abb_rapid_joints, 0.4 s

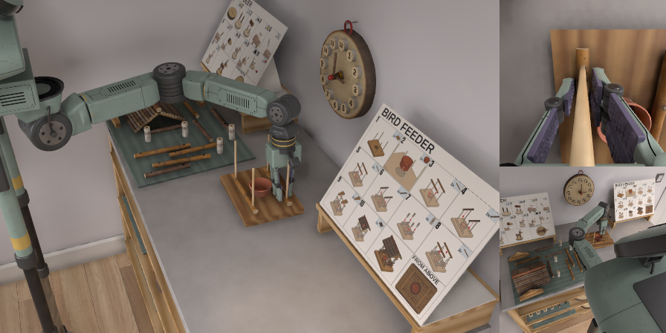R joints -14 95 89 73 83 88 34, 799 -257 42, 0 -9 -100, -100 4 0, 21. Torso joints 604. Base. Camera 233 -1357 982, 32 76 -57, 92 -38 1
MoveAbsJ [-14.2,94.7,89.4,72.7,82.7,87.6,34.0], vmax, fine, tool0;
g_MoveTo 21.2;
Set_torso [603.6];
Set_base [0.0,0.0,0.0];

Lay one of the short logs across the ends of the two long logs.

MoveAbsJ [-13.3,100.1,85.7,69.8,78.8,92.9,34.7], vmax, fine, tool0;
g_MoveTo 21.5;
Set_base [0.0,0.1,0.0];
